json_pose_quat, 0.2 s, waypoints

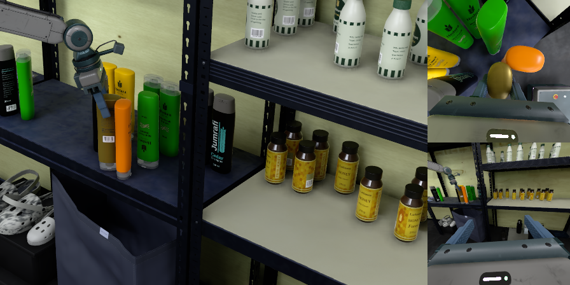R 410 -341 208, 53 84 -7, 85 -53 5, 110. L 442 598 174, 32 -3 -95, -9 -100 0, 40. Camera 433 -1101 945, 15 88 -45, 99 -15 5
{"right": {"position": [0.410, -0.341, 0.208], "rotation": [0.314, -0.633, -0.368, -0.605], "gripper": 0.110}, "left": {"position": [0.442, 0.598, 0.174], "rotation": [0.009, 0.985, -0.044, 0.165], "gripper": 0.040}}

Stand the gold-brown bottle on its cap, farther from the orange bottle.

{"right": {"rotation": [0.314, -0.632, -0.368, -0.605]}, "left": {"position": [0.443, 0.599, 0.186], "rotation": [0.006, 0.986, -0.040, 0.161], "gripper": 0.034}}
